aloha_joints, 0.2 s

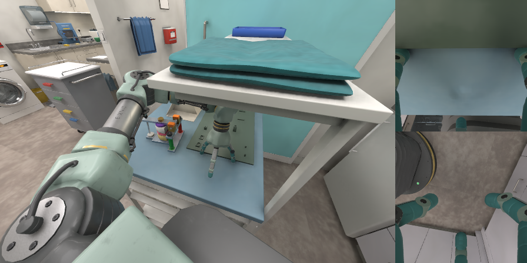R joints 84 103 -78 139 -122 115 -90, 233 -441 56, 0 0 -100, -3 -100 0, 70, tips 0 -43 147, 38 22 147, -37 21 147. L joints 102 40 -108 106 -99 96 -13, 424 185 24, -25 -7 -97, 69 -71 -13, 142, tips 0 83 146, 70 -41 147, -71 -41 147. Torso joints 308. Base. Head 34 40. Camera 93 46 483, 63 43 -64, 56 -83 0
[1.772, 0.704, -1.893, 1.849, -1.726, 1.684, -0.232, 1.00, 0.000, 0.083, 0.146, 0.070, -0.041, 0.147, -0.071, -0.041, 0.147, 1.474, 1.790, -1.359, 2.419, -2.134, 2.001, -1.566, 0.50, 0.000, -0.043, 0.147, 0.038, 0.022, 0.147, -0.037, 0.021, 0.147, 0.308, 0.000, 0.000, 0.000, 0.599, 0.699]

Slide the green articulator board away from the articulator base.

[1.783, 0.682, -1.915, 1.753, -1.801, 1.648, -0.285, 1.00, 0.000, 0.084, 0.146, 0.076, -0.039, 0.144, -0.071, -0.041, 0.147, 1.474, 1.790, -1.359, 2.418, -2.134, 2.001, -1.566, 0.50, 0.000, -0.043, 0.147, 0.037, 0.022, 0.146, -0.037, 0.022, 0.147, 0.308, 0.000, 0.000, 0.000, 0.598, 0.699]
